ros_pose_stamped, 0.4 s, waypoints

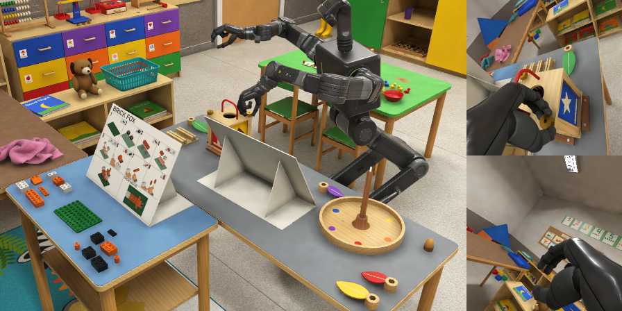R 514 -374 1071, 73 -22 -64, 61 -19 77, 26, tips 15 26 124, 24 67 126, 6 67 126, -10 41 66, -21 40 60. L 493 49 904, 0 0 -100, -87 50 0, 17, tips 18 -31 124, 23 -62 125, 6 -63 124, -10 -40 61, -21 -40 55. Base. Camera 1139 1836 1812, -27 -82 -51, -95 30 2
right_pose: {position: {x: 0.5137, y: -0.3743, z: 1.0706}, orientation: {x: 0.729, y: 0.539, z: 0.252, w: 0.339}}
right_gripper: {position: 0.0257}
right_thumb: {thumb_x: 0.0148, thumb_y: 0.0263, thumb_z: 0.1244}
right_index: {index_x: 0.0235, index_y: 0.0671, index_z: 0.1255}
right_middle: {middle_x: 0.0058, middle_y: 0.0668, middle_z: 0.1256}
right_ring: {ring_x: -0.0101, ring_y: 0.0406, ring_z: 0.0660}
right_little: {little_x: -0.0212, little_y: 0.0395, little_z: 0.0598}
left_pose: {position: {x: 0.4933, y: 0.0493, z: 0.9043}, orientation: {x: 0.499, y: -0.866, z: -0.001, w: 0.000}}
left_gripper: {position: 0.0166}
left_thumb: {thumb_x: 0.0175, thumb_y: -0.0311, thumb_z: 0.1239}
left_index: {index_x: 0.0235, index_y: -0.0624, index_z: 0.1252}
left_middle: {middle_x: 0.0062, middle_y: -0.0630, middle_z: 0.1244}
left_ring: {ring_x: -0.0097, ring_y: -0.0399, ring_z: 0.0605}
left_little: {little_x: -0.0212, little_y: -0.0397, little_z: 0.0548}
base: {forward: 0.0000, left: 0.0000, turn_left: 0.000}

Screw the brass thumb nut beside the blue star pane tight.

right_pose: {position: {x: 0.5139, y: -0.3744, z: 1.0703}, orientation: {x: 0.729, y: 0.539, z: 0.252, w: 0.339}}
right_gripper: {position: 0.0262}
right_thumb: {thumb_x: 0.0146, thumb_y: 0.0261, thumb_z: 0.1246}
right_index: {index_x: 0.0235, index_y: 0.0671, index_z: 0.1260}
right_little: {little_x: -0.0218, little_y: 0.0393, little_z: 0.0591}
left_pose: {position: {x: 0.4958, y: 0.0506, z: 0.9043}, orientation: {x: 0.239, y: -0.971, z: 0.001, w: 0.004}}
left_gripper: {position: 0.0000}
left_thumb: {thumb_x: 0.0143, thumb_y: -0.0527, thumb_z: 0.1168}
left_index: {index_x: 0.0223, index_y: -0.0502, index_z: 0.1213}
left_middle: {middle_x: 0.0060, middle_y: -0.0537, middle_z: 0.1207}
left_ring: {ring_x: -0.0097, ring_y: -0.0409, ring_z: 0.0575}
left_little: {little_x: -0.0214, little_y: -0.0410, little_z: 0.0519}
base: {forward: -0.0001, left: 0.0003, turn_left: 0.000}
